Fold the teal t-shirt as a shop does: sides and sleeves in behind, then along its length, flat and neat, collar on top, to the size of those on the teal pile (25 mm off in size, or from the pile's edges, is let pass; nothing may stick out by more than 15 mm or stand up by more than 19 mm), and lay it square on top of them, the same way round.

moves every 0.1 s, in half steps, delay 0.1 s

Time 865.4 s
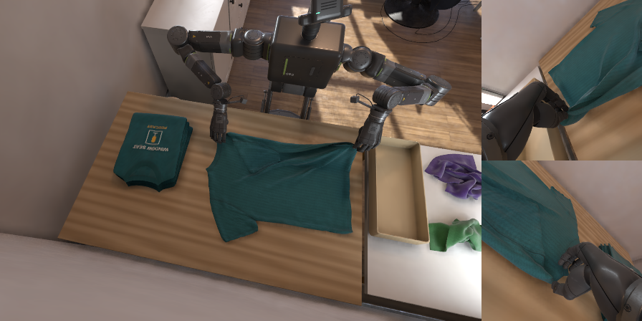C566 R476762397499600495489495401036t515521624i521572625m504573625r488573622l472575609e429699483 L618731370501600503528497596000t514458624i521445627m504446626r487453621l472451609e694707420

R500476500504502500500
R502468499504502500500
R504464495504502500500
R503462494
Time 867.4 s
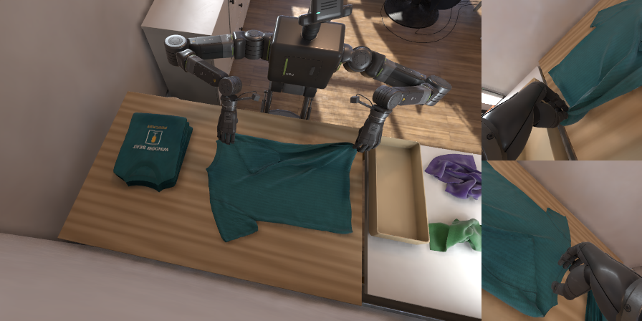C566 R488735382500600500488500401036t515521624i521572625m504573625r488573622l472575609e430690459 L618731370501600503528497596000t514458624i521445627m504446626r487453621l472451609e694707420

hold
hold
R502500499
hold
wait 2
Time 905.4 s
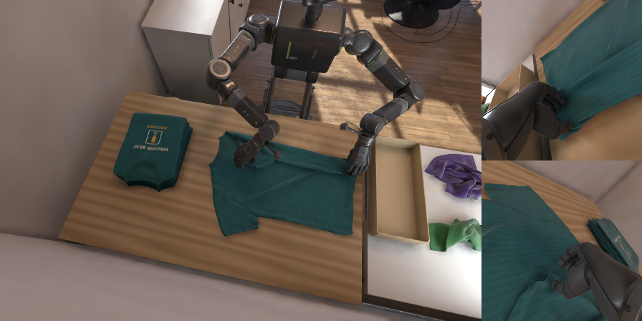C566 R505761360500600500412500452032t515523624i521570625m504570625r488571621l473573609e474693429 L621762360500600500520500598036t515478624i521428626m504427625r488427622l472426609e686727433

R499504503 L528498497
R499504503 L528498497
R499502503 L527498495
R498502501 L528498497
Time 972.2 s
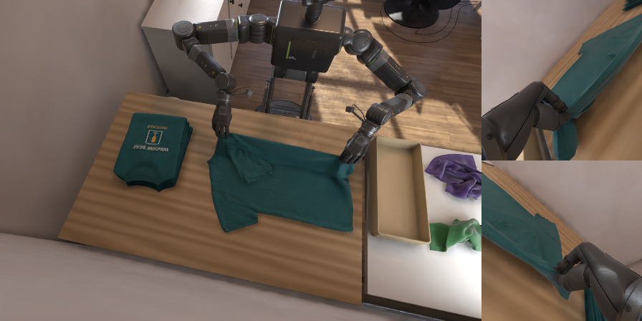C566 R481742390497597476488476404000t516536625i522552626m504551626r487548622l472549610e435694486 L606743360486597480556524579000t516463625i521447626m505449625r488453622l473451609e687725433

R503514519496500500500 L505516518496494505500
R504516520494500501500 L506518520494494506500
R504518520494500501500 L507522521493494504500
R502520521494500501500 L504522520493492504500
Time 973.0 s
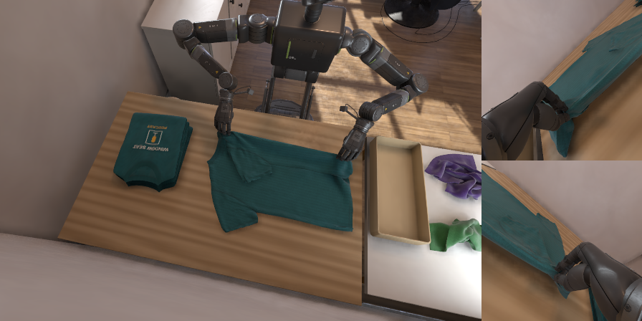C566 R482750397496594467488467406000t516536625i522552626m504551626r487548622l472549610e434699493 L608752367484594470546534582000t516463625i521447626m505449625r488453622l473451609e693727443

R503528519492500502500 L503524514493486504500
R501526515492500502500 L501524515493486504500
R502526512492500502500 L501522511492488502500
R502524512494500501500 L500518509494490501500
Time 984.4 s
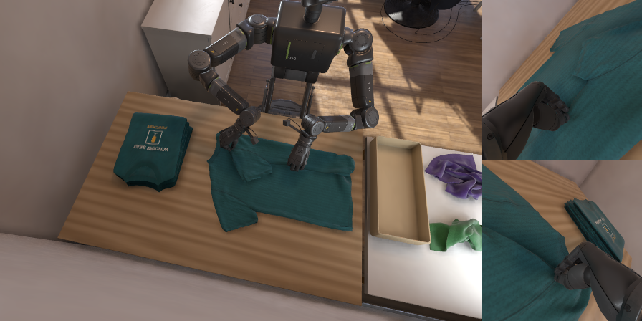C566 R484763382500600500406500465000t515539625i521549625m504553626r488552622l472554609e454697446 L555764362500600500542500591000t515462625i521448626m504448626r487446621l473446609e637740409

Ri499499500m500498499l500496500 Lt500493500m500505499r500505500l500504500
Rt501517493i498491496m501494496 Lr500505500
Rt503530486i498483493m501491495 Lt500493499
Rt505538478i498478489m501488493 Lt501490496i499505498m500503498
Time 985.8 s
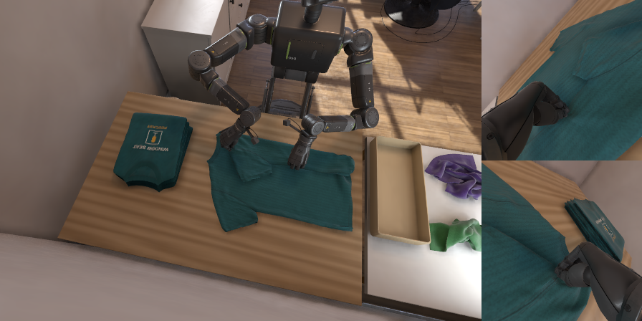C566 R485763382500600500406500465000t513548623i521551626m504549625r488547622l472549609e454697446 L556763362500600500542500591000t515453624i522450626m506454625r487453622l473451609e637740409

R503476510 L503480505
R504476512 L504480507t505465481
R503478514 L505482509
R505478518t502498501i500498499m500501500r500504500l500504500 L503482510
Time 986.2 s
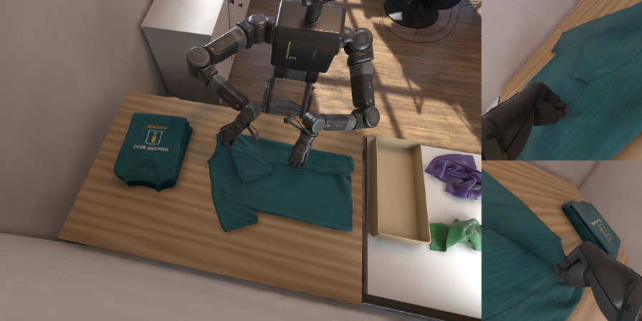C566 R485759384500600500406500465000t513548623i521551626m504549625r488547622l472549609e453694447 L556760363500600500542500591000t515453624i522449626m506454625r487453621l473451609e637738409

R507480521 L504484512t500504500i499500499m498496500r500496500l500496500
R506482524t502501499i499496498m500500499r500503500 L505486513
R506486524t502508496i499493497m501498498 L505486513i499502499
R507490521t502511496i499491497m501497499 L503488514t501486494i499510496m500501499
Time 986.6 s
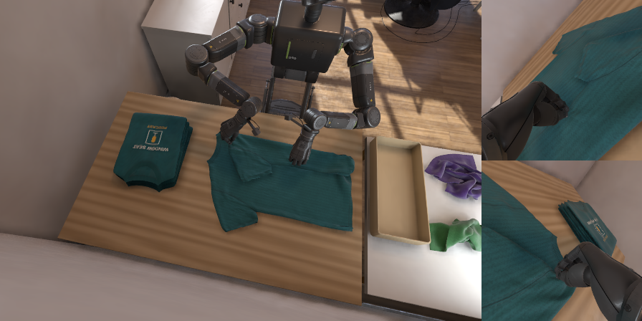C566 R486754388500600500406500465000t514545624i522552626m504550625r488551622l472553609e451693449 L557757366500600500542500591000t515456624i522447626m504452624r487450621l473448609e638738408

R505492518t502509496i499492497m500498499 L504492512
R502494512t501501499i499497499m499500500 L504496507t501495498i499505499m500499501
Rt500499500i499498499 Lt500501500i499503500m500499501
Rt500500499 Li499503499m500499501
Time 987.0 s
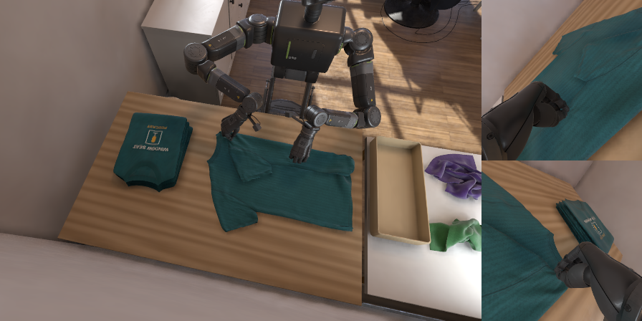C566 R486753391500600500406500465000t514545623i522552626m504550625r488551622l472553609e450692450 L557756367500600500542500591000t515453623i523447626m504451625r487449622l473447609e638738408

Rt501502499i500497499 Lt500501500i499502499m499498501
L501498502t500501500
Li500499500
R503496501 Lt501499499
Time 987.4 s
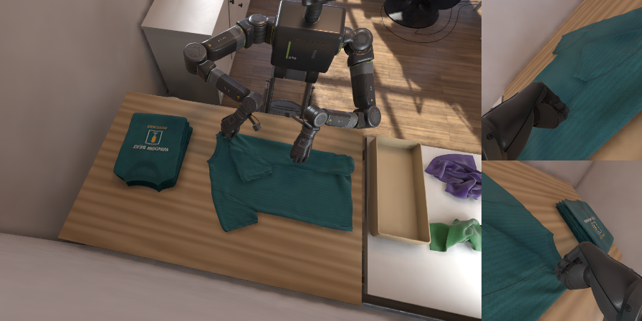C566 R486753391500600500406500465000t514544623i522552626m503550625r488551622l472553609e450692450 L557756367500600500542500591000t513459624i521450625m503449626r487449622l473447609e638738408

Rt500502499m501500500 Lt501498499m501500500
hold
Lt501496499i500499500m501501499
hold
Rt500502499i500498499
hold
Lm500502499
Rt500501500
hold
Lt501497499m500501500
Li501498501
hold
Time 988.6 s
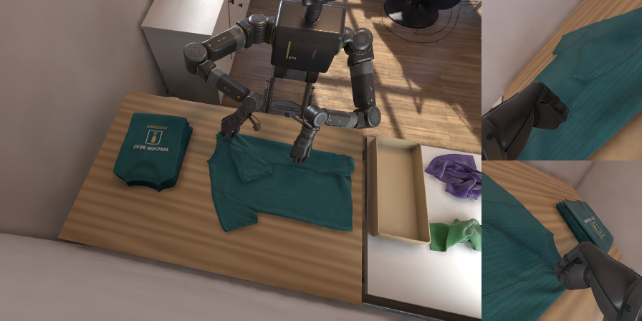C566 R486753391500600500406500465000t514544623i523552626m504550625r488551622l472553609e451692450 L557756367500600500542500591000t513459624i522451625m504449626r487449622l473447609e638738408

hold
Lt501497499
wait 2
Li499501499
Lt500497499
hold
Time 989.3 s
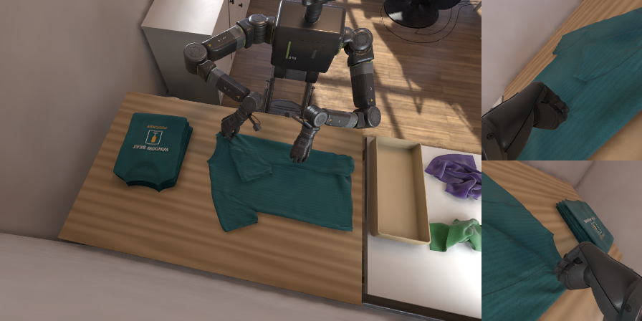C566 R486753391500600500406500465000t514544623i523552626m504550625r488551622l472553609e451692450 L557756367500600500542500591000t513458624i522449626m504449626r487449622l473447609e638738408

Rt500501499m499500500
hold
hold
hold
hold
Rm501500500
hold
hold
Li501498500
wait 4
Rt500502500
hold
hold
hold
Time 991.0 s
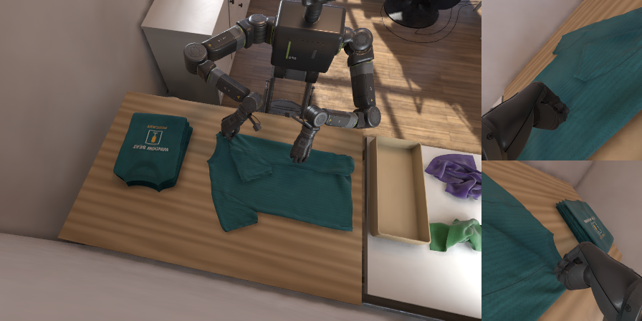C566 R486753391500600500406500465000t514544623i523552626m504550625r488551622l472553609e451692450 L557756367500600500542500591000t512458624i522451625m504449626r487449622l473447609e638738408

Rm500499500
hold
hold
hold
hold
hold
hold
hold
hold
hold
hold
hold
hold
hold
hold
hold
hold
hold
hold
hold
Rt500501499
hold
hold
hold
hold
hold
hold
hold
hold
hold
hold
hold
Rt500502500
hold
hold
Rt500502499
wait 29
Rt500487501i499509501m500507500r501507500l500506500
Rt500488501i499508501m501507500l497513502
Ri498512502m501507500r502511502l498513502
Ri499517503m500510502r501515504l499514501
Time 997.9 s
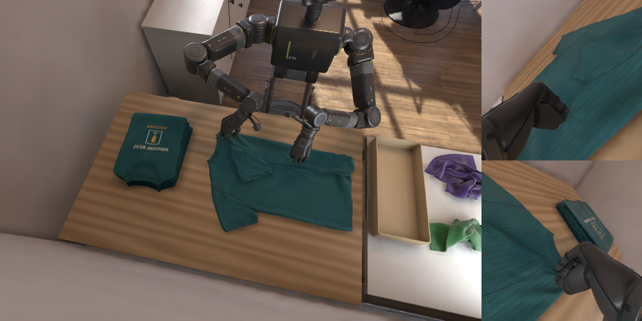C566 R486753391500600500406500465009t514534624i522559626m504556625r488557622l470562611e451692450 L557756367500600500542500591000t512458624i522451625m504449626r487449622l473447609e638738408

Ri499516502m500511502r500515504l500514500
Ri500516501m500511502r500515502l501514499
Rt500501501i500516500m500511502r499513501l502514498
Ri500516499m500512501r499512500l503514497
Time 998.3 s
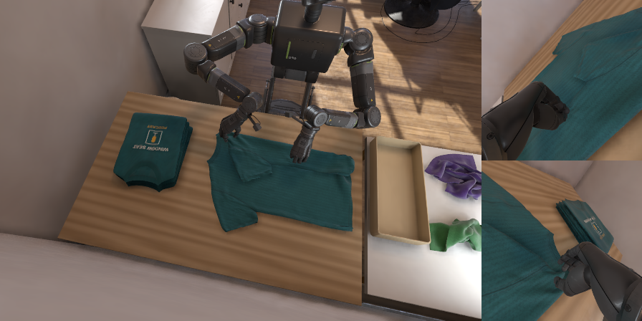C566 R486753391500600500406500465027t514532624i521579629m505568627r489575626l471579611e451692450 L557756367500600500542500591000t512458624i522451625m504449626r487449622l473447609e638738408

Ri500514498m500511501r499511499l503513496
Ri500511498m500511500r500510498l501510497
Ri500508498m500511500r500510498l500507497
Ri500507498m500511499r500511498l499505498
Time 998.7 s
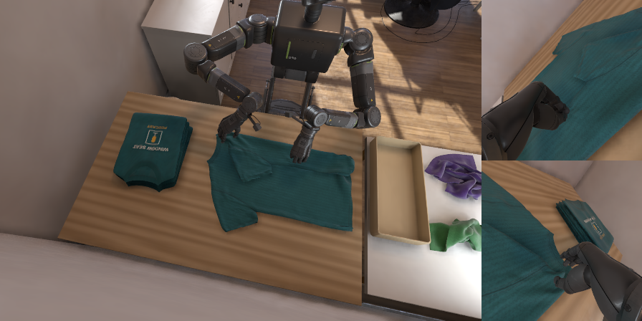C566 R486753391500600500406500465041t514533625i521596627m504582629r488590625l473595607e451692450 L557756367500600500542500591000t512458624i522451625m504449626r487449622l473447609e638738408

Ri500505499m500511499r499511497l499504498
Ri500505499m500511498r499508498l500501500
Rm500511498l500501500
Rm500508498l500501500
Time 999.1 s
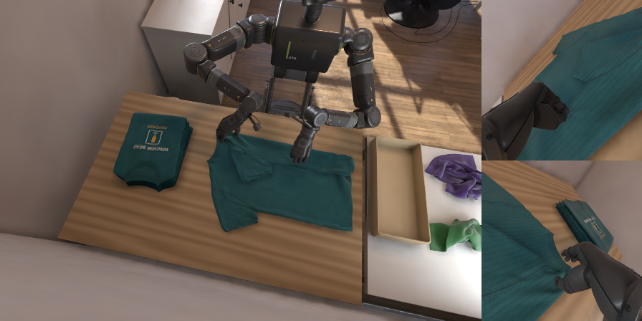C566 R486753391500600500406500465051t514533625i521602626m504596627r487602622l472599605e451692450 L557756367500600500542500591000t512458624i522451625m504449626r487449622l473447609e638738408

Rl500503499
Lt501510500i499491502m501493500r501493500l500494500
Li499492502r502493500l499491501
Li499492502m501493500r501493500l499490501
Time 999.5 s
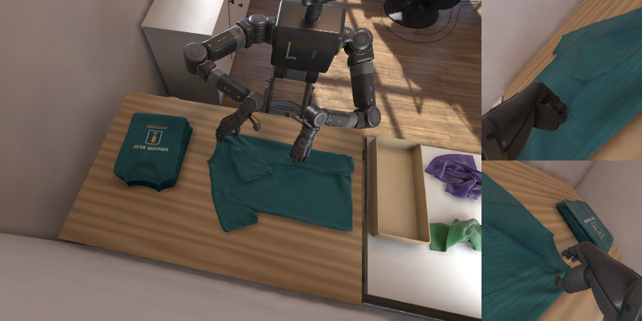C566 R486753391500600500406500465054t514533625i521601626m504603625r487602622l473600604e451692450 L557756367500600500542500591000t513462624i521449626m504446625r488446621l473444609e638738408

Li499492502m500493499r500493499l500489501
Lm500493499r500492500l501489500
Lt501500501i500493502m500493499r500491500l501489500
Lt501499501i500493501m500491500r500490501l501490499
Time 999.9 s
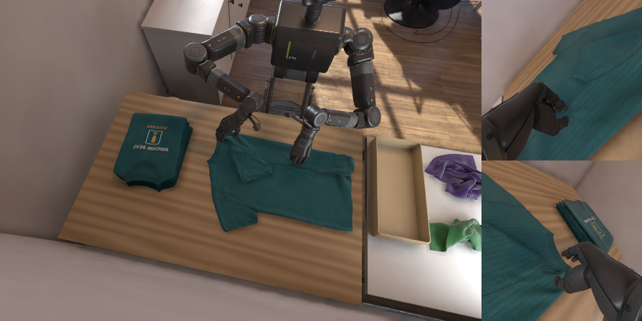C566 R486753391500600500406500465054t514533625i521601626m504603625r487602622l473600604e451692450 L557756367500600500542500591014t513468624i520441628m504437624r488437621l473430610e638738408

Li500493501m500490501r499490500l500491499
Li500493501m499489501r499490500
Li500493501m500492501
Li500493501r500496500
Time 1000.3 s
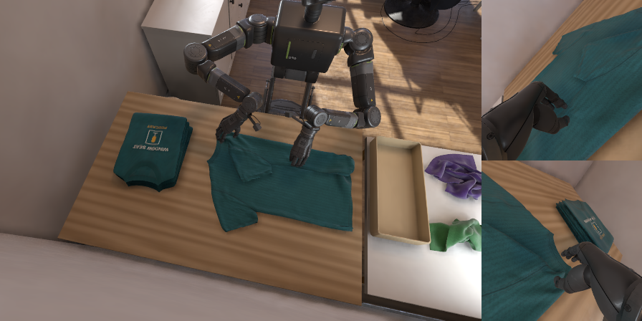C566 R486753391500600500406500465054t514533625i521601626m504603625r487602622l473600604e451692450 L557756367500600500542500591022t514467625i520436629m504425625r488424621l473420609e638738408

Li500493501m500498500
Li500493501
Lt500501500i500493500m500497500r500497500l500498500
Li500493500
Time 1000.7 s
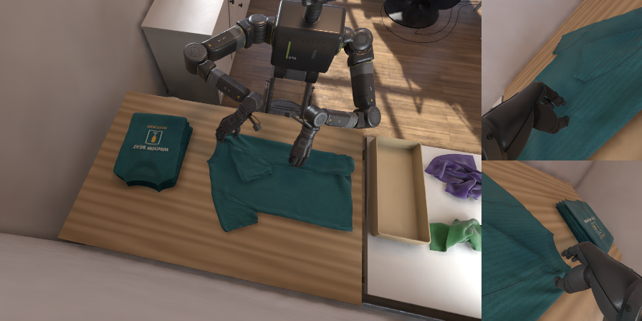C566 R486753391500600500406500465054t514533625i521601626m504603625r487602622l473601604e451692450 L557756367500600500542500591028t514467625i520427629m504422625r488422621l473419609e638738408

Li501493500
hold
Li501493500
Li500493500
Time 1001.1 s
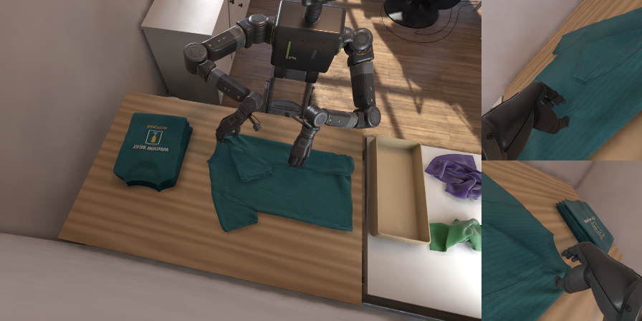C566 R486753391500600500406500465054t514533625i521601626m504603625r487602622l473601604e451692450 L557756367500600500542500591033t514468625i521421629m504420626r488419621l473418609e638738408

Li500493500
Li500493499
Li500493499
Li500493499
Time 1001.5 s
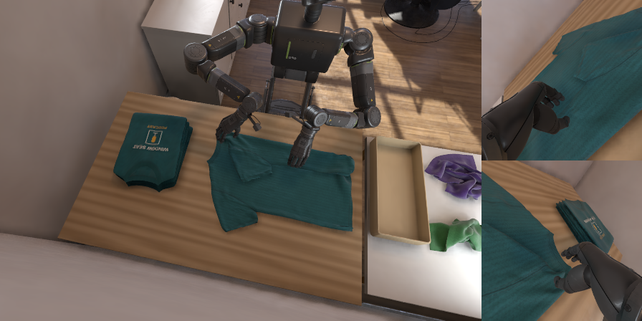C566 R486753391500600500406500465054t514533625i521601626m504603625r487602622l473601604e451692450 L557756367500600500542500591037t514468625i521412628m504420626r488419621l473418609e638738408

Li500493499
Li500495499
Li500495499
R500498500500496500500 L500498500i501495499
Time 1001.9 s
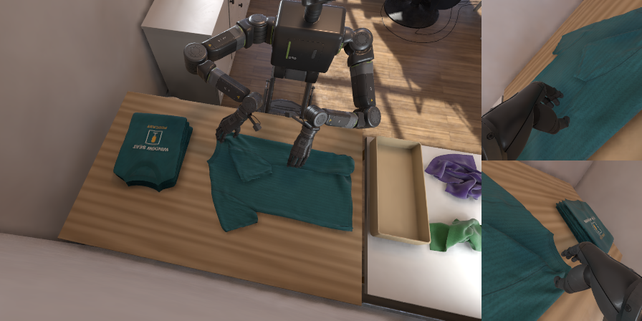C566 R486753391500600500406500465054t514533625i521601626m504603625r487602622l473601604e451692450 L557756367500600500542500591041t514468625i521406628m504420626r488419621l473418609e638738408

R501498497500490500500 L497498499i501494499
R499498494500484500500 L494498497
R498498492500480500500 L493498495500498500500i500500499
R495498491500476500500 L492498493i500503501
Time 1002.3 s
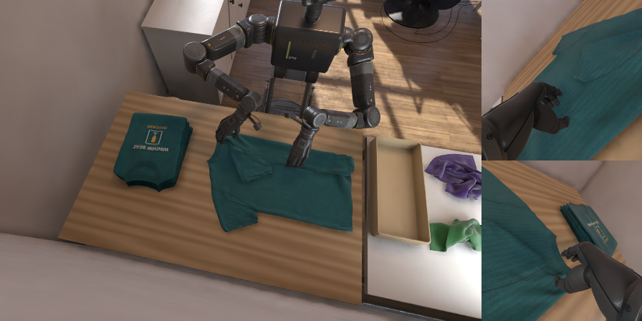C566 R486753390500600500410500457054t514533625i521601626m504603625r487602622l473601604e450692451 L556756366500600500542500591043t514468625i522400626m504420626r488419621l473418609e637738408

R495498491498472501500e489492517 L492498493i499505501
R497498490498470501500 L490498494498498501500i499506501
R497498490500470500500 L490498494i500501500
R497498490500468500500 L490500494500498500500i500502500
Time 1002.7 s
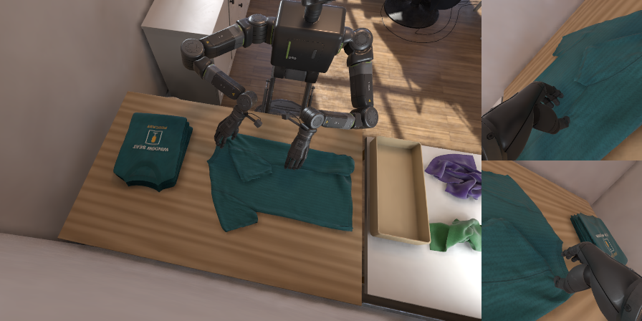C566 R485754388500600500421500439054t514533625i521601626m504603625r487602622l473601604e447691455 L554756365500600499541500591040t514468625i521407627m504420626r488419621l473418609e635737407

R497500490500466500500 L490500494i500502500
R499500494500466500500 L492500493500498500500
R498500496500468500500 L492500493500496500500i500503500
R501500497497468499500 L493502495500496500500i500503500e491494496
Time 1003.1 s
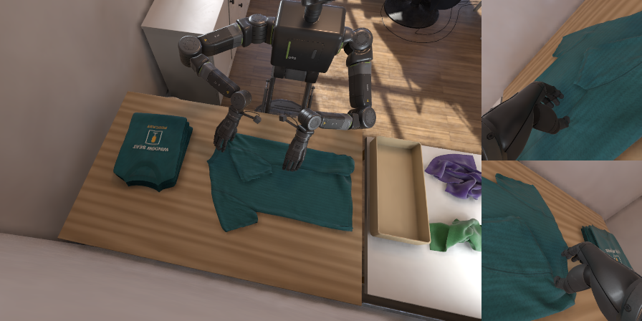C566 R484754385500600501441500419054t514533625i521601626m504603625r487602622l473601604e443692461 L551756363500600500539500592039t514468625i521409627m504420626r488419621l473418609e631737407

R499502498497468499500 L494506497500496500500i500503500
R500504500500468500500 L495508496500494500500i500503500
R503508501500470500500 L494508497
R503514501500474500500 L496508497501496502500i500503499
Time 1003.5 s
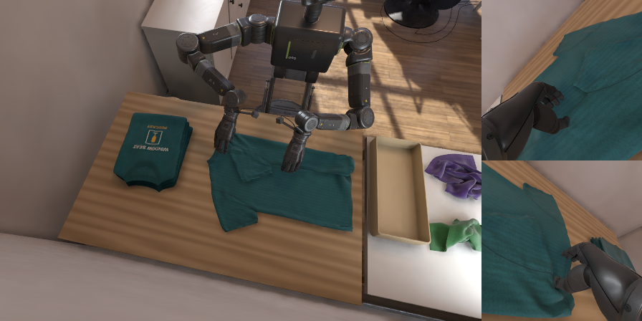C566 R484755385500600500459500409054t514533625i521601626m504603625r487602622l473601604e441693465 L549758362501600500536500593037t514468625i521413627m504420626r488419621l473418609e630736406

R501518502498476501500e492502515 L496508497501496502500
R501518502498478501500 L497508499500496500500i500503499
R503514501500480500500 L497508499i500504499
R503510501500486500500 L500504500500498500500i500504499
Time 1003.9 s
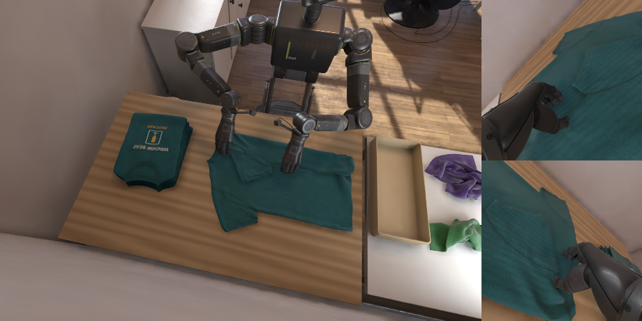C566 R484759385500600500476499403054t514533625i521601626m504603625r487602622l473601604e440694469 L548760361500600501534499594035t514468625i521416626m504420626r488419621l473418609e628737406

hold
R502498504
hold
hold
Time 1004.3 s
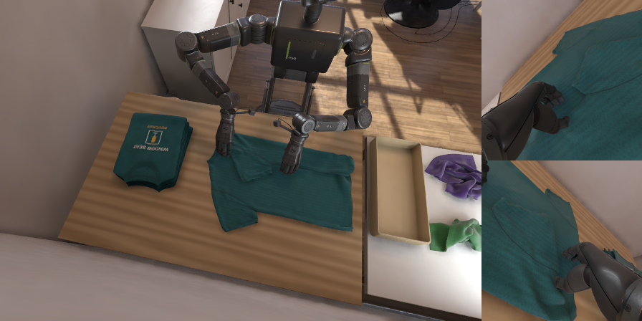C566 R484761385500600499481499402054t514533625i521601626m504603625r487602622l473601604e439695470 L548761361500600501533499594034t514468625i521420625m504420626r488419621l473418609e628738407

R504498498500502500500 L502500504
R508498494500504500500 L503502505
R510500493500504500500 L505504504
R510502493500506500500 L505504504
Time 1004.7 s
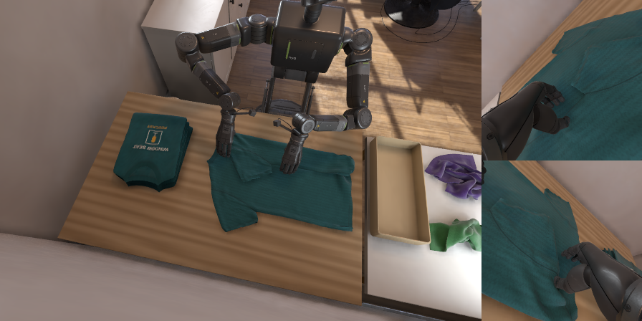C566 R485761384500600500478500402054t514533625i521601626m504603625r487602622l473601604e440695468 L548762362500600501533499594034t514468625i521420625m504420626r488419621l473418609e628738407

R508504494498506501500 L503504505502500499500
R507504496498506501500 L502506504
R504506500 L501506502
R503508501 L503506501
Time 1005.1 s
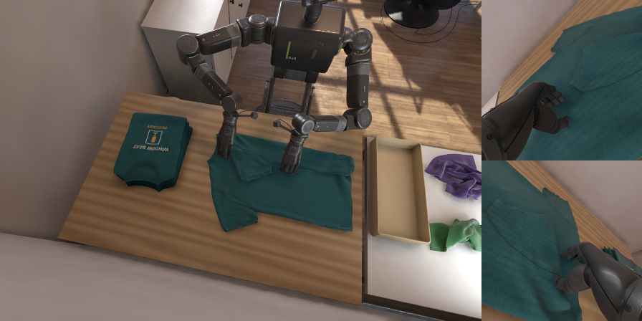C566 R486762383500600499475499403054t514533625i521601626m504603625r487602622l473601604e441695466 L548763362501600502533498594034t514468625i521420625m504420626r488419621l473418609e628739407

R501508502 L503504501
R501508502 L503504501
hold
hold
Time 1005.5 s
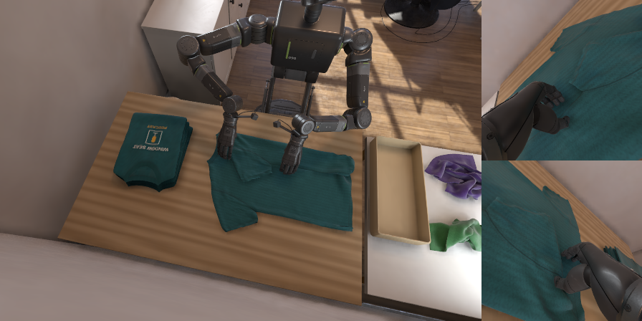C566 R486764383500600499475499403054t514533625i521601626m504603625r487602622l473601604e441696465 L548764362501600501533498594033t514468624i521420625m504420626r488419621l473418609e628739408

hold
Rt499486500
Rt498478500
Rt497477500
Rt498481500
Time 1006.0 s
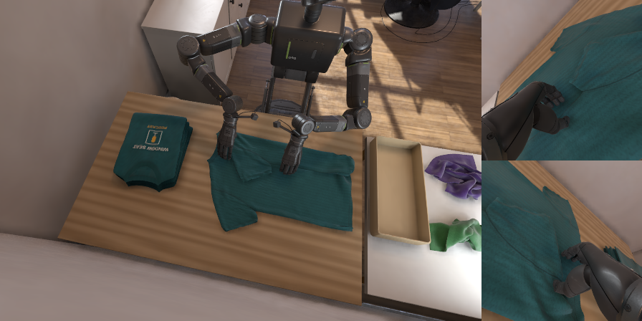C566 R486764382500600499475499403065t513522624i521601626m504603625r487602622l473601604e441696465 L548764362501600502533498594034t514468624i521420625m504420626r488419621l473418609e628739408

hold
Rt499492500
R502502504
hold
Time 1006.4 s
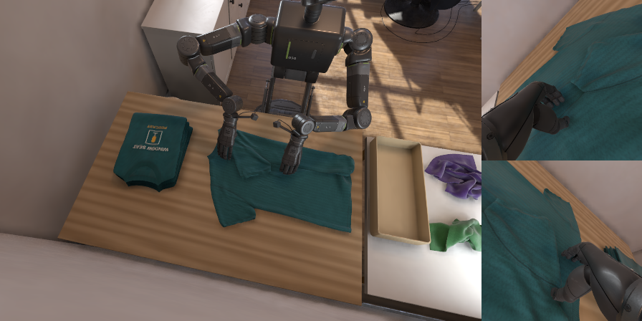C566 R486764382500600499474499403077t511510624i521601626m504603625r487602622l473601604e441696465 L548764362501600502533498594034t514468624i521420625m504420626r488419621l473418609e628739408

hold
hold
Lt498516500
Lt497522500
Lt497522500
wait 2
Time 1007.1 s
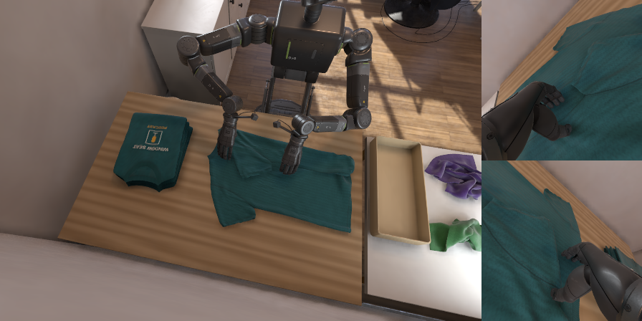C566 R486764382500600499474499403077t511509624i521601626m504603625r487602622l473601604e441696465 L548764362501600502533498594051t511486624i521420625m504420625r488419621l473418609e628739408

hold
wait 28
R502496504499500498500 L503494501499500503500
R502490504500500496500 L503488501501500506500
R502484504500500496500 L503482501500500509500
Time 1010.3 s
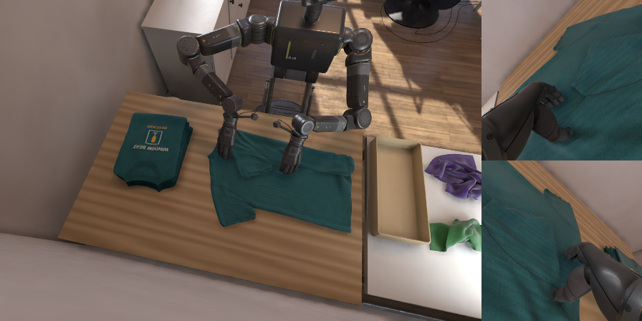C566 R486764382500600499474499403078t511509624i521601626m504603625r487602622l473601604e441696465 L548764362500600501533499594055t511490624i521420625m504420625r488419621l473418609e629739408

R502480504497500495500 L503480501501500511500
R501482506499500494500 L505484502502500512500
R501486506498500492500 L505488504504500512500
R503488510498500492500 L506492508504500512500
